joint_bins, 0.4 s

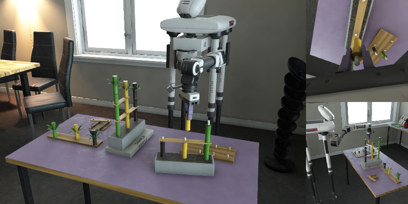R joints -53 108 97 63 71 92 35, 835 228 280, 0 0 -100, -70 -71 0, 22. Torso joints 682. Base. Camera 1891 588 761, -84 -43 -35, -45 89 -1

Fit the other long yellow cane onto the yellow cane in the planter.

131 124 130 128 130 124 126 3 128 128 128 128
